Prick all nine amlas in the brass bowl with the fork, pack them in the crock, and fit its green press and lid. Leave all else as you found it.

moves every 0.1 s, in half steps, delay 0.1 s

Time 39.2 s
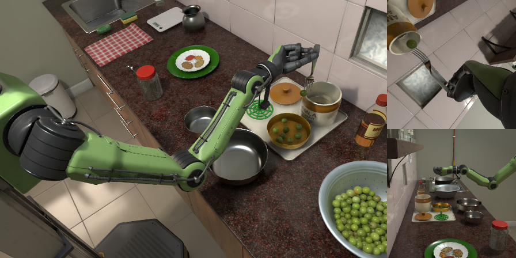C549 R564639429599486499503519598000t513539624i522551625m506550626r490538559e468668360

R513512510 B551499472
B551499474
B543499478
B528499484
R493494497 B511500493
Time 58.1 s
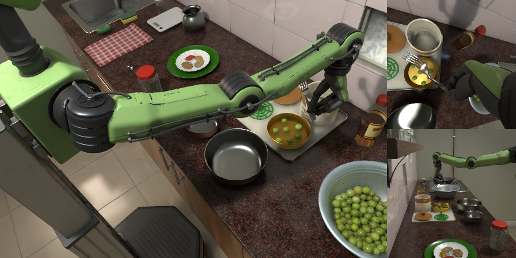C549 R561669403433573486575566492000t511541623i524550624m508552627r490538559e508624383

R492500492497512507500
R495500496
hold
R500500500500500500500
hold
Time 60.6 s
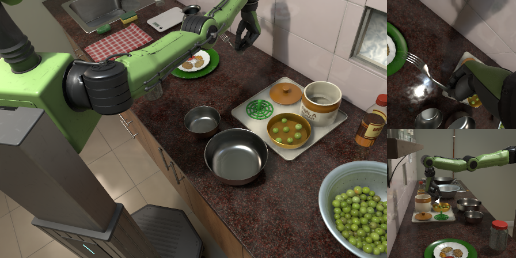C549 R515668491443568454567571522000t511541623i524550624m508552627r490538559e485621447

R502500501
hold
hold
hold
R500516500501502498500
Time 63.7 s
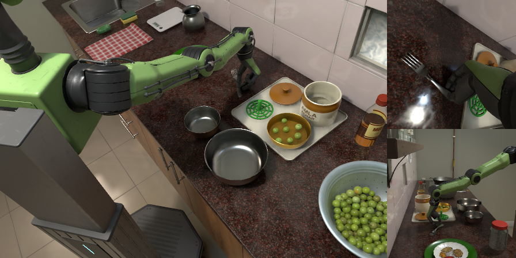C549 R518717491452583472584552511014t512532624i525559625m508562626r490538560e480643443

Rt502494501i499509501r500501504
Rm499501500
Rt501500500i499501500r500501502
Rt501501500i499500500m500499500
R499492497498502499500
R499480497499506497500
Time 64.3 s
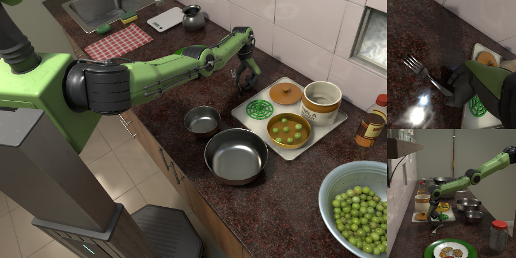C549 R518716491452583472585552510033t515523625i524570625m507571625r490540566e480643443

R500466500501510494500
R498456499501512492500
R497462497501510492500
R497474497502506494500
R499486497
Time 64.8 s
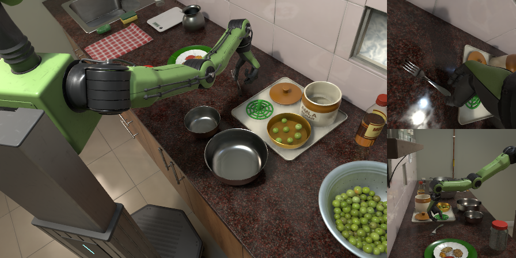C549 R518708491455586477588547503032t515523625i523570625m507571625r490540566e479651438

R500494500501502498500
hold
R500500500500500500500
hold
hold
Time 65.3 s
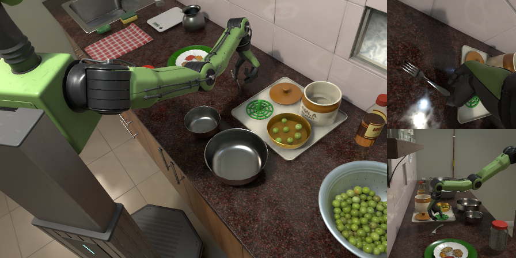C549 R518706491456587478589546503032t515523625i523570625m507571625r490540566e479653437

B500500501
B500500511
B500500528
R497500503 B500500542
B500500543
B500500530
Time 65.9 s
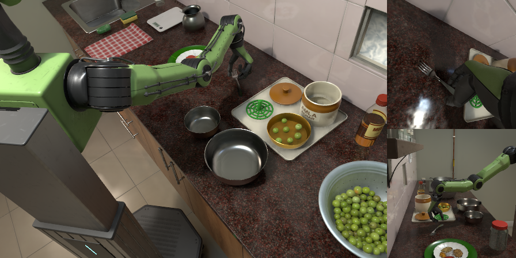C549 R510706500457587475588546509032t515523625i523570625m507571625r490540566e475652443

hold
R504500495
hold
hold
hold
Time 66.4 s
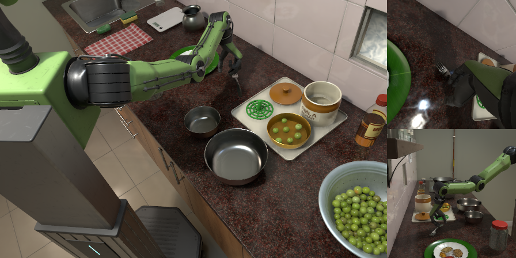C549 R503707506459587473588546514032t515523625i523570625m507571625r490540566e471653447

hold
hold
R509500495504500495500
R517498492508498491500
R528496481515496480500
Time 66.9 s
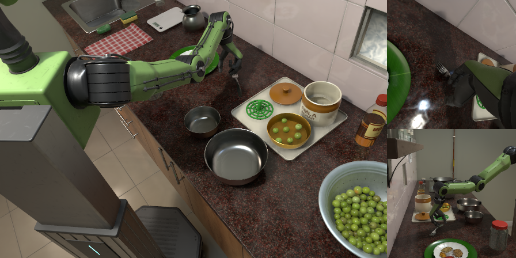C549 R503707506460588474588545514032t515523625i523570625m507571625r490540566e471653447

R537496470522494470500
R537506455526490465500
R533512449528488464500
R520514458523488473500
R510514472513490484500
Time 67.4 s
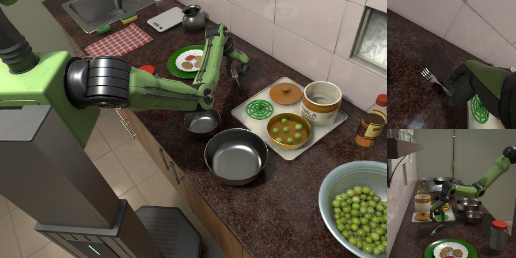C549 R513708498485598490595517527032t515523625i523570625m507571625r490540566e476670425

R504510485506496492500
R502506494502498496500
hold
R500500500500500500500
hold
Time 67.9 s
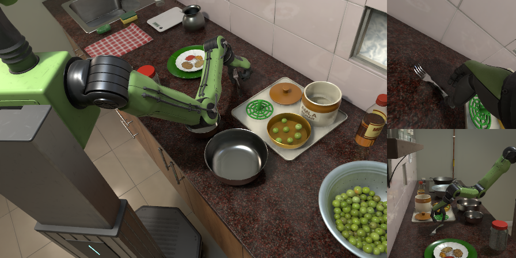C549 R515710494494600496594507532032t515523625i523570625m507571625r490540566e478673416

hold
R500508500
R500514500
R500524500502498501500
R499528502
R498524499502498501500
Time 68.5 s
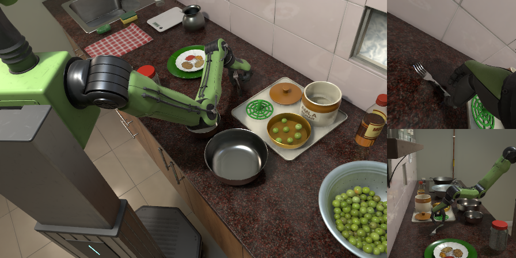C549 R515714494494600497594507533032t515523625i523570625m507571625r490540566e477674415

R499514502
R499508502
R500504500
R500502500
hold
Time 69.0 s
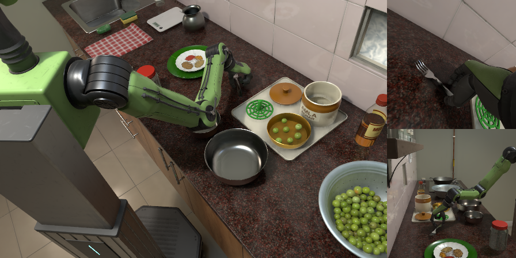C549 R515717494493600498594507534032t515523625i523570625m507571625r490540566e476675414

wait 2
R498502499
R498506499500498500500
R501510498
R501512498
R500510500500498500500
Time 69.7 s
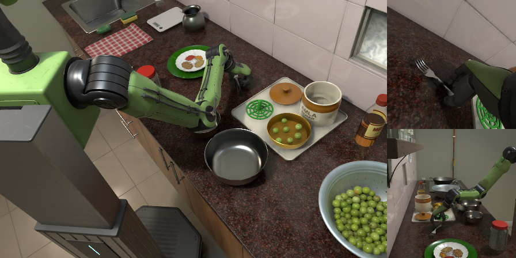C549 R515718494493600498594507534032t515523625i523570625m507571625r490540566e476675414

R500510500
R500508500
hold
hold
R498502499
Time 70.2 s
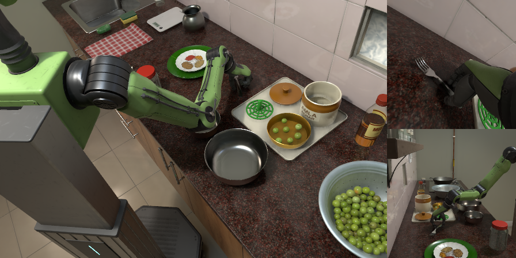C549 R515719494494600498593507535031t515523625i523570625m507570625r490540566e476675414

R498500499i501501500m499500500
R498498499
R500496500
hold
Rm501500500
